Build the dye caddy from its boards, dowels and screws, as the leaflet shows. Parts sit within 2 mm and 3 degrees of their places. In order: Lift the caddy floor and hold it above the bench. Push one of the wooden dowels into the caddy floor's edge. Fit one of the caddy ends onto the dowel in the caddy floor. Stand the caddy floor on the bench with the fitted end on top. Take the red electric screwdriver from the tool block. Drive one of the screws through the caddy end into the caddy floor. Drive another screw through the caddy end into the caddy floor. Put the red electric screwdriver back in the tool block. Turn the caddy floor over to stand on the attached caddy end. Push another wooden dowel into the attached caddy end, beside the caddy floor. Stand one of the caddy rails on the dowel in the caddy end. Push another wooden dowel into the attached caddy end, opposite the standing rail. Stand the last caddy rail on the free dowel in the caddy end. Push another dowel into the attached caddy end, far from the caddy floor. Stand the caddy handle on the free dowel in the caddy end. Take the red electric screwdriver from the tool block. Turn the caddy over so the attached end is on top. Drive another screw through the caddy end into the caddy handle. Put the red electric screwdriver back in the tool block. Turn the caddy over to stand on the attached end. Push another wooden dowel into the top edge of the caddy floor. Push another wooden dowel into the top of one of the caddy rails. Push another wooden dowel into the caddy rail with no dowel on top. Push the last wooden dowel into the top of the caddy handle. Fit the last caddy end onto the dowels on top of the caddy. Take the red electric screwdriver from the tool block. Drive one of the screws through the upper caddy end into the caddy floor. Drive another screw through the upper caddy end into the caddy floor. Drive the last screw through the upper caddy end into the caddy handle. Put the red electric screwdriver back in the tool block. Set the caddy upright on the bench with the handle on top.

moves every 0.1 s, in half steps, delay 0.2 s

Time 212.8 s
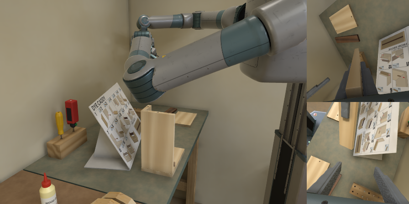C517 R484552574497594466401500510082e570484614 L494560531506576564445556438015e495532406

L582540347468556533500
L583540345467558530500
L583542345467560528500
L582542347466562525500
L579542352467562520500
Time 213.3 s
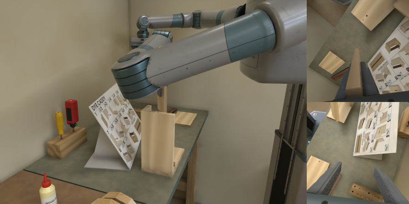C517 R484552574496594466401500510082e570483614 L511569499504590543412523459015e490524389

L575544356467562518500
L568546369466562515500
L561546381466562512500
L549544404468556509500
L536538429475546506500
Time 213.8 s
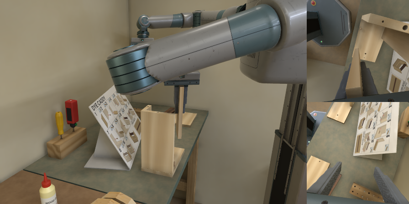C517 R484552574497594466401500510082e570483614 L528579468502598519400502501015e489519379

L524534455482534504500
L516532472489520502500
L510526483494510501500
hold
hold
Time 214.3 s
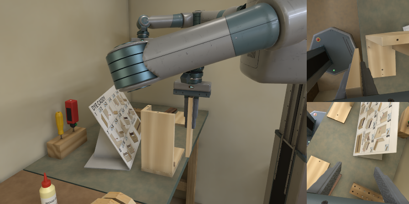C517 R484553574497594466401500510082e570483614 L535587453500600501406500533015e489519381

hold
hold
L488500496
L472502494
L452502491
L439504492
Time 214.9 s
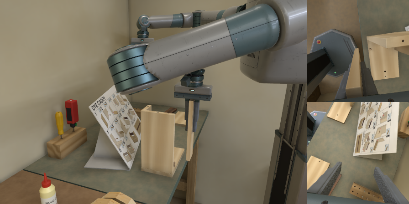C517 R484552574497594466401500510082e570483614 L535590452500600500406500535015e490520381

L436508495
L444512501
L465518504
L483524502
L497526500
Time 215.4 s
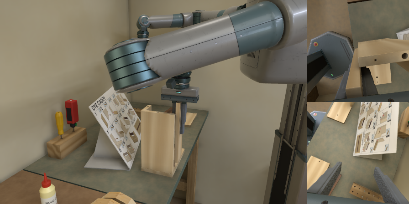C517 R484552574497594466401500510082e570483614 L523591451501600500406500534015e490517373

L501522498
L502518497
L502514497
hold
L502506497
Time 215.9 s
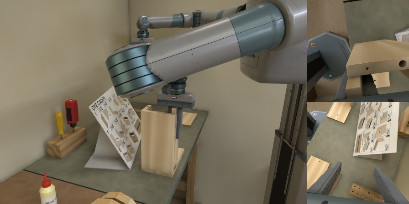C517 R484552574496594466401500510082e570483614 L520597452500600500406500534015e491520373

L502504497
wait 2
L502514497
L502524497
L502536497
L502542497
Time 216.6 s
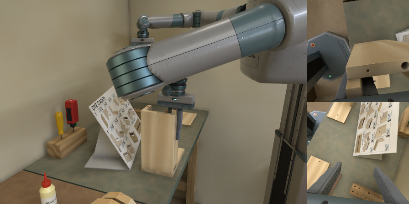C517 R484552574497594466401500510082e570483614 L520598452500600500406500534015e491520373

R501498498 L502548497e508524503
L502550497
L502546497
hold
hold
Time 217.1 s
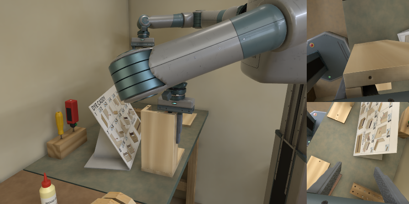C517 R484552574496594466401500510082e570483614 L520602452500600500406500535015e491522373

R496494505503498500500 L502526497
R492494514506498499500 L502516497
R486512529510498500500 L502508497
R480540543513498500460 L502500497500500500515
R476576562516496499460
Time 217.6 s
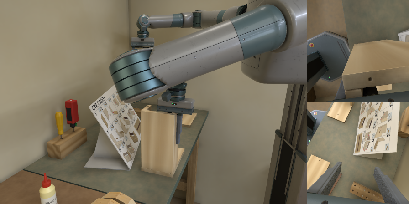C517 R484552575497594467400500509082e569483613 L520602452500600500406500535015e491522373

R468600579518496499460 L502496497
R463614592520496500473 L504484498
R459618599522494501500e441532476 L504466498
R458620603522494501500e433538470 L502436497
R457622600524494501500e423546462 L502412497
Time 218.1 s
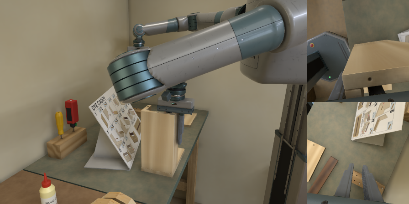C517 R477568590499597478400500507016e562487611 L520601452500600500406500535030e491522373

R461628596524496501500e422556457 L501388498
R465632584522496501500e423566450 L501376498
R475628564519496502500 L504374498
R483616542516498502500 L504382498
R493588522512498501500 L504410498
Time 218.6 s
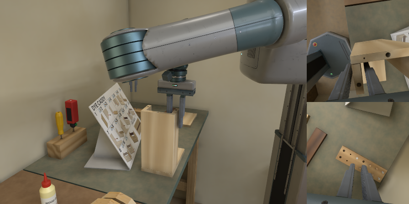C517 R468596611500600493400500503016e547497603 L520582452500600501406500535030e488509374

R497560510 L502438497
R499528502 L502468497
R501512498 L502486497
hold
R502498497
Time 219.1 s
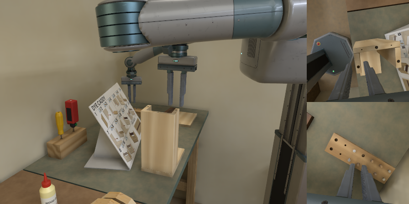C517 R466615617500600499400500501016e539509596 L520564452500600500406500535030e486496374

hold
R502498497
R502506497
R502516497
R502526497
R502528497
